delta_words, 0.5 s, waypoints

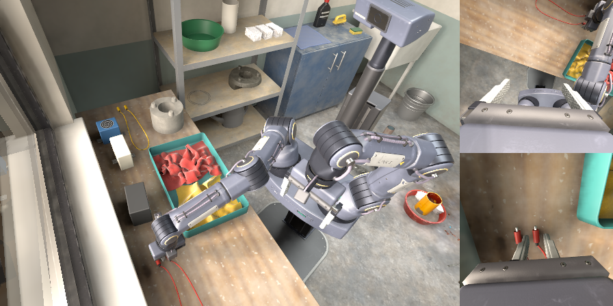R -138 1018 400, -5 100 5, 85 2 53, 30. L 230 589 362, 0 100 0, -70 0 71, 110. Base. Camera 1042, 6 75 66, 100 -8 0

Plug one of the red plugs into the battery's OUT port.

R down 5 close 30 L right 0 tipaway 0 B500500500
